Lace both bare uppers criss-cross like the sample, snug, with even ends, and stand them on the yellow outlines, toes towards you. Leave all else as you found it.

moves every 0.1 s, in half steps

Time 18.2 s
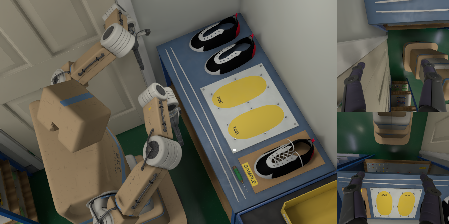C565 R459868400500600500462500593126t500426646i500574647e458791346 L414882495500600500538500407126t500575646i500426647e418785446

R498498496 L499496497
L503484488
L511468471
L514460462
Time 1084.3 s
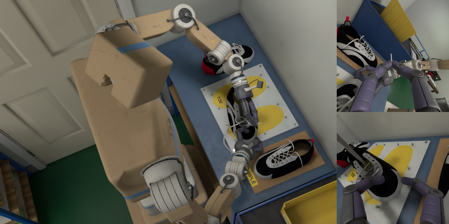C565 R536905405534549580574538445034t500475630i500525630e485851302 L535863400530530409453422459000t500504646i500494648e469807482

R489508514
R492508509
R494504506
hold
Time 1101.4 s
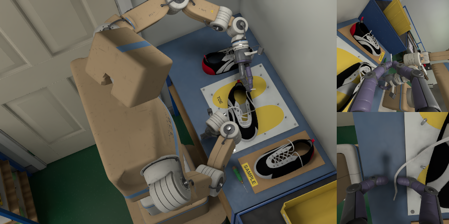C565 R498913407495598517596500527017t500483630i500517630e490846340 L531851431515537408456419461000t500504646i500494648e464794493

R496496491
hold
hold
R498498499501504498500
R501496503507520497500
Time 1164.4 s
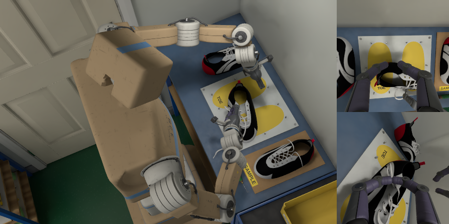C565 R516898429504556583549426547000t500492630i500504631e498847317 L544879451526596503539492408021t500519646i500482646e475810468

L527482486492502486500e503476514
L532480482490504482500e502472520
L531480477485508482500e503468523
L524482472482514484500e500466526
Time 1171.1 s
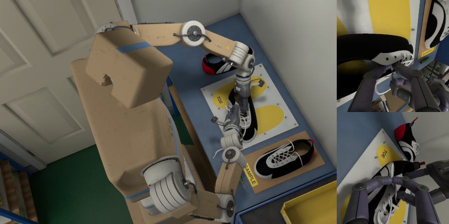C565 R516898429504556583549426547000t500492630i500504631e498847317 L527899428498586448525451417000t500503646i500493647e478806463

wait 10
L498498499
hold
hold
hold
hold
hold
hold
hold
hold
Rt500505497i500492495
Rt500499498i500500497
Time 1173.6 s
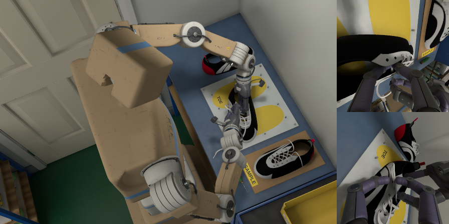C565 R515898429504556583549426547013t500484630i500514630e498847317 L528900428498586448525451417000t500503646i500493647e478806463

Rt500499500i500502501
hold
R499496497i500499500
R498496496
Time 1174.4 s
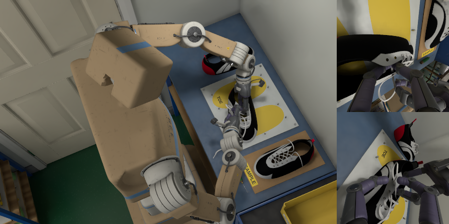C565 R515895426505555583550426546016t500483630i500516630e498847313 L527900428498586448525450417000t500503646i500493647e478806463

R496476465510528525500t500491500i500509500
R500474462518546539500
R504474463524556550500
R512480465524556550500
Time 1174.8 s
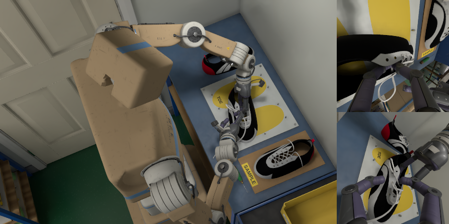C565 R515891419515548586576439520032t500475630i500523631e487851304 L527900428498586448525450417000t500503646i500493647e478806463

R520486468523554547500
R525490471523552547500
R528496473523552547500
R529502476521552546500e448508508
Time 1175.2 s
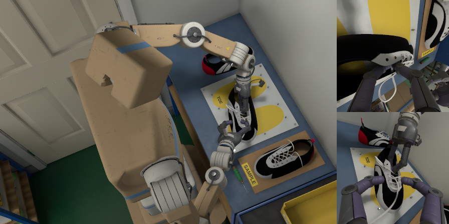C565 R521889412532542585593468480034t500474630i500525631e474853301 L527900428498586448525451417000t500503646i500493647e478806462

R531514477521554546500e448508520
R532526478520556548500e448506531
R533538480522556549500
R531544484521552546500
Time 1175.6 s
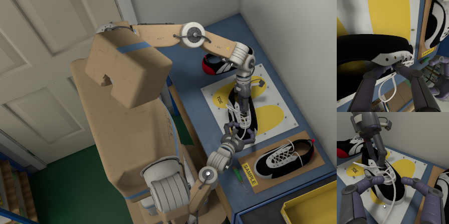C565 R527893408547543577585500447034t500474630i500525631e464854306 L527900428498586448525451417000t500503646i500493647e478806462

R527544491516540535500
R520538498508526521500
R513526506504512509500 L498496499
R505516510
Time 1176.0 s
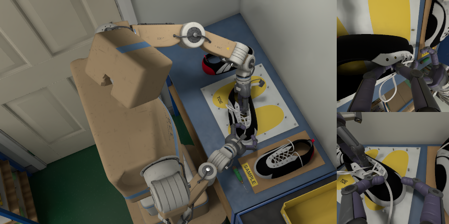C565 R533902406556547568566524429034t500474630i500525631e461855314 L527900428498586448525450417000t500503646i500493647e478806462

R502508508
hold
R497498501
R497496501
hold
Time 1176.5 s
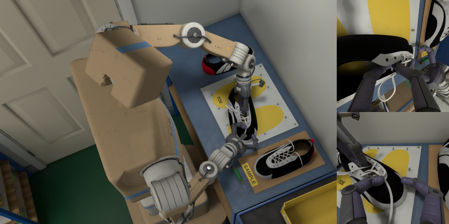C565 R534904408556547568566524429034t500474630i500525631e462855316 L527900428498586448525451417000t500503646i500493647e478806462

hold
hold
hold
R497498501
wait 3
R498498499
R498502499
R498504499
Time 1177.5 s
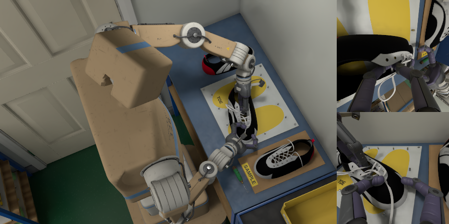C565 R534904408556547568566524429034t500474630i500525631e462855316 L527900428498586448525451417000t500503646i500493647e478806462

R498506499
hold
R498504499
hold
R498504499
hold
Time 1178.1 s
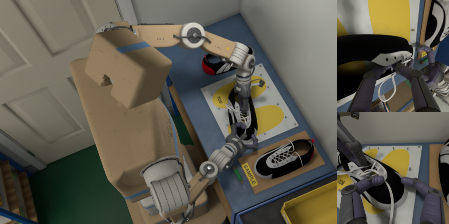C565 R534905408556546569566525429034t500474630i500525631e462855316 L527900428498586448525451417000t500503646i500493647e478806462

L497494501496506495500
R498506499 L497490505491516488500
Rt500501501 L495486509491520485500
R498504499 L496480510494518487500
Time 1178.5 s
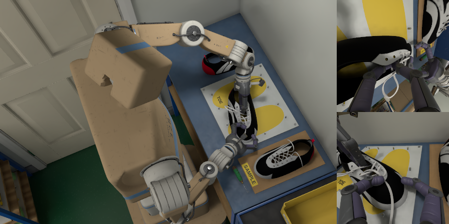C565 R534905408556546569566525429034t500474629i500525631e462855316 L527898429499583445515445417000t500503646i500493647e478806465

L499476509505506499500
L500470507519492514500
L500468504522488514500
L495466504511498497500
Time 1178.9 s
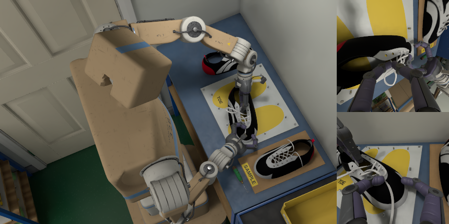C565 R534905408556546569566525430034t500474630i500525631e462855316 L528893431496588453518454413000t500503646i500493647e480800465

L495464501496514479500
L494462494486524470500
L499462483479526469500
L504464470476526474500
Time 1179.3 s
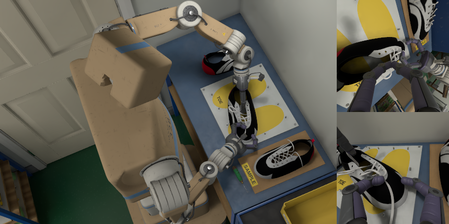C565 R533905408556546569566525430034t500475630i500525631e462855316 L527886429505584446498446416000t500503646i500493647e476794476

Rt500500501 L507466462465526476500
L506470459447524475500
L506470459436524466500
L507464455434522458500
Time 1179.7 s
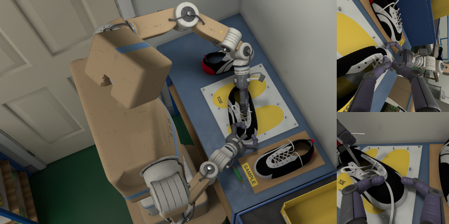C565 R534905408556546569566525430034t500474630i500525631e462855316 L529879420507560421472425440000t500503646i500493647e473803479

L506462452444520457500
L504464455460516459500
R499502497 L503472464475512468500
L500484481
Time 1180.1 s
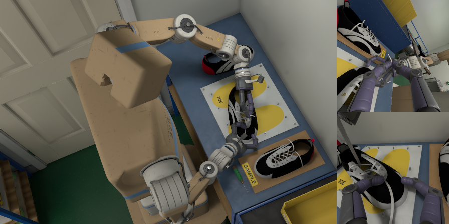C565 R534904408556546569566525430034t500474630i500525631e462855316 L531872412509532405445422469000t500503646i500493647e470814474

R498504499t500500501
hold
hold
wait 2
L498498499
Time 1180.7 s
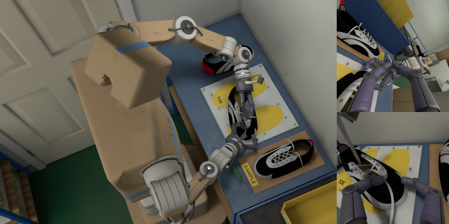C565 R534904408556546569566525429034t500474630i500525631e462855316 L531872411508530405444423470000t500503646i500493647e470814473

L500498500
hold
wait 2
L498496496
L499492495
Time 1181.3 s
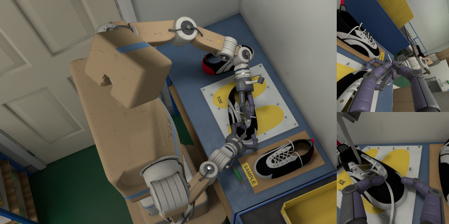C565 R534904408556546569566525429034t500474630i500525631e462855316 L531872411509530405444423470000t500503646i500493647e471815473

L500490493
L500488493
L499490495
L500490496
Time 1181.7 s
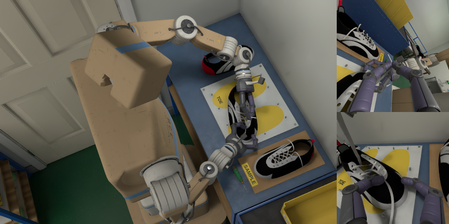C565 R534904408556546569566525429034t500474630i500525631e462855316 L531870410508530405444423470000t500503646i500493647e471813473

L500490496
L500488493
L500488493
L500490493
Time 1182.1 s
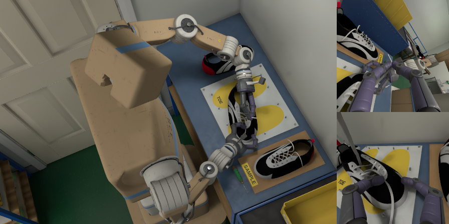C565 R534904408556546569566525429034t500474630i500525631e462855316 L532869409508530405444423470000t500503646i500493647e471812474

L500490493
L500490493
L500490493
L500488493
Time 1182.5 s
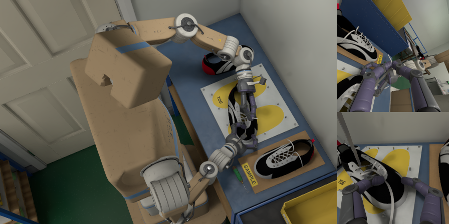C565 R534904408556546569566525429034t500474630i500525631e462855316 L532867407509530405444423470000t500503646i500493647e471812474

L500488493
L499490495
L498490492
L500488493
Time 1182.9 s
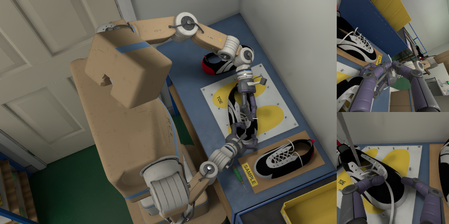C565 R534904408556546569566525429034t500475630i500525631e462855316 L532866406509530405444423470000t500503646i500493647e472811475

L500488493
L497500501
hold
hold
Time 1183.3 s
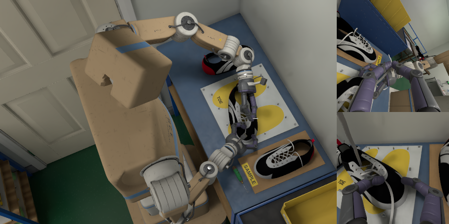C565 R534904408556546569566525429034t500475630i500525631e462855316 L532866406509530405444423470000t500503646i500493647e472811475

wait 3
L497500501
L496502502
hold
hold
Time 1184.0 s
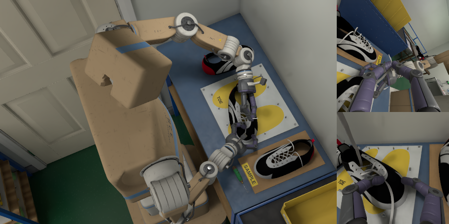C565 R534904408556546569566525429034t500475630i500525631e462855316 L532866407508530405444423470000t500503646i500493647e472811474

hold
hold
R498502499
R498500499
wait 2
Rt500499501
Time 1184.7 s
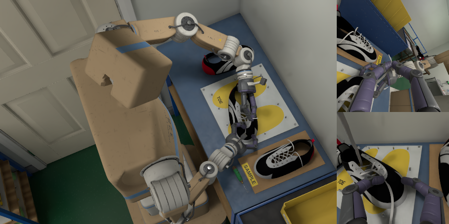C565 R534905408556547569566525429034t500474630i500525631e462855316 L532866407509530405444423470000t500503646i500493647e472811474

hold
hold
hold
hold
